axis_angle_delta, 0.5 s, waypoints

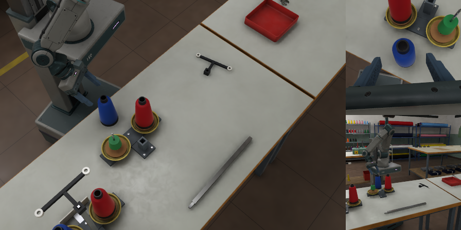R 318 -238 169, 56 15 -81, 26 -97 -1, 79. Base. Camera 911 -770 1264, -23 46 -86, 89 46 0

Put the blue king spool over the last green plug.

position: 3.6 0.9 -4.9; rotation: -0.95 -0.30 -0.06 0.5
